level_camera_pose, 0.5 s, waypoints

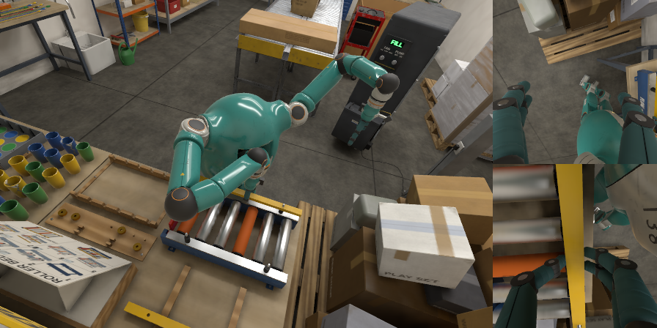R 110 806 564, 1 100 4, 31 -4 95, 21, tips 0 -19 145, 12 19 147, -12 19 146. L 552 592 772, 0 100 0, -60 0 -80, 126, tips 0 75 145, 12 -74 147, -12 -74 147. Base. Camera 930, 9 73 67, 99 -12 0
R528701391501600504531496595021t500500500i500500500m500500500 L638648443500600500440500420126t500500500i500500500m500500500 B500500500

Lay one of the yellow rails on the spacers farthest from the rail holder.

R528701391501600504531496595034t500493500i500507500m500505500
